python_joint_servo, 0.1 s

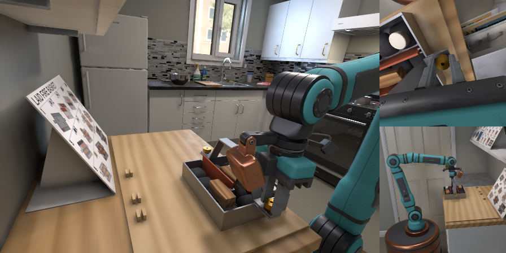R joints -17 -18 118 0 79 14, 456 120 81, 0 0 -100, -5 100 0, 25. Camera 716 420 355, -22 -92 -32, -98 20 7
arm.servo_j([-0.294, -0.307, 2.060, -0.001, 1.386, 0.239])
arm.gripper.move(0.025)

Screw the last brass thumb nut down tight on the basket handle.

arm.servo_j([-0.295, -0.307, 2.059, -0.002, 1.388, 0.904])
arm.gripper.move(0.012)
